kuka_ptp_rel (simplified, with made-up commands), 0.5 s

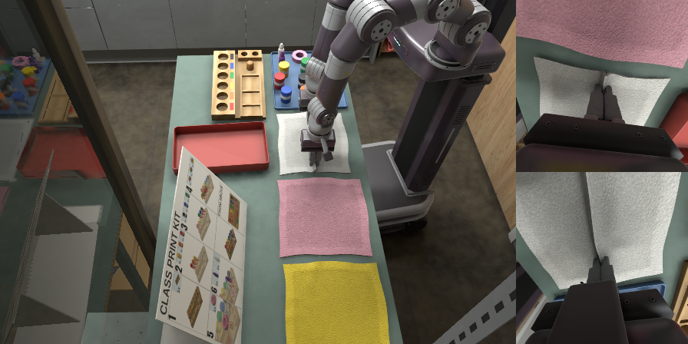R joints -41 65 16 77 1 22 -39, 395 108 16, 1 1 -100, 98 -19 0, 5. L joints 11 52 31 86 0 12 -112, 429 264 17, 0 0 -100, 98 -18 0, 6. Torso joints 793. Base. Camera 758 1054 1120, -11 -57 -81, -98 19 0

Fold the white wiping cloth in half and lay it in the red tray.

R: PTP_REL {A1 -0.18, A2 -6.58, A3 -0.07, A4 4.40, A5 -0.72, A6 2.47, A7 1.33}
R: GRIP(0.0)
L: PTP_REL {A1 -0.02, A2 -6.68, A3 -0.66, A4 4.50, A5 -0.25, A6 3.20, A7 -0.72}
L: GRIP(0.0)
